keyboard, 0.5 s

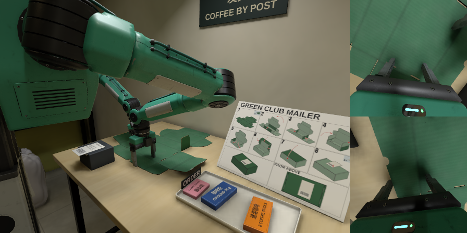R -144 422 788, 2 100 1, 69 -2 72, 93. L -181 419 968, 24 97 -10, -39 0 -92, 76. Base. Camera 436, 0 27 96, 100 1 0

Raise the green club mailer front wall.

R> d2 r6 w1 k4 j4 x5 L> x1
